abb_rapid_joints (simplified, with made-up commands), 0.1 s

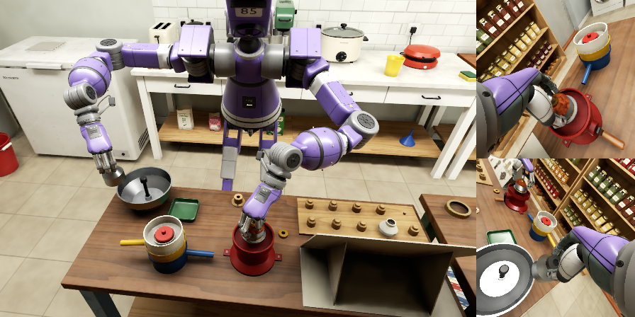R joints 85 94 -61 105 110 -52 -32, 444 -407 233, 0 0 -100, 81 58 0, 31, tips 15 23 124, 21 69 125, 4 69 125, -13 64 122. L joints 90 36 -70 99 52 -61 26, 569 56 150, 1 -1 -100, -82 57 -1, 54, tips 15 -11 125, 24 -80 125, 7 -81 125, -10 -41 62. Torso joints 402. Base. Camera 1124 70 827, -78 -8 -62, -10 99 0
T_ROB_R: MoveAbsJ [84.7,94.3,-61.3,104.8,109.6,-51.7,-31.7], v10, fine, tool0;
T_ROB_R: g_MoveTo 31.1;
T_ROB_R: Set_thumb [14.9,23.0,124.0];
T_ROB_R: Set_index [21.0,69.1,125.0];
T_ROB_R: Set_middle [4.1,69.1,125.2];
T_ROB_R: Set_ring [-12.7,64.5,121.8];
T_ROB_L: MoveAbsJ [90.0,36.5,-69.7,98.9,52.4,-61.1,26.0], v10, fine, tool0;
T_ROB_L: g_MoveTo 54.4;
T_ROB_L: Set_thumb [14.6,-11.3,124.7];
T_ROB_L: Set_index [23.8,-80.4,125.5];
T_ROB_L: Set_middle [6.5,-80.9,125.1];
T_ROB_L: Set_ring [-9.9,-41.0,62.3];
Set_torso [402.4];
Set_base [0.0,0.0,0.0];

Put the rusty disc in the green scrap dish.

T_ROB_R: MoveAbsJ [84.8,94.4,-61.3,104.9,109.6,-51.8,-31.6], v10, fine, tool0;
T_ROB_R: g_MoveTo 16.1;
T_ROB_R: Set_thumb [16.4,38.0,120.3];
T_ROB_R: Set_index [20.8,59.7,123.0];
T_ROB_R: Set_middle [4.7,63.2,123.0];
T_ROB_R: Set_ring [-12.8,65.2,121.9];
T_ROB_L: MoveAbsJ [90.0,36.5,-69.7,99.0,52.4,-61.0,26.0], v10, fine, tool0;
T_ROB_L: g_MoveTo 39.5;
T_ROB_L: Set_thumb [14.7,-14.0,124.7];
T_ROB_L: Set_index [23.7,-79.3,125.4];
T_ROB_L: Set_middle [6.6,-79.0,124.8];
T_ROB_L: Set_ring [-9.9,-41.2,62.9];
Set_base [0.1,-0.1,0.0];
